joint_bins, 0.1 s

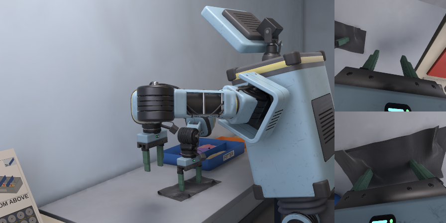R joints 96 -1 -112 88 -96 68 -84, 371 70 16, 0 0 -100, 7 100 0, 104. L joints 130 74 -122 130 -88 81 -127, 338 341 174, 0 0 -100, 1 100 0, 60. Torso joints 497. Base. Camera -451 1272 534, 60 -78 -14, -79 -60 -5

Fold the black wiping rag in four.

127 128 128 127 127 127 128 242 128 128 128 128 128 128 128 139 128 128 128 128
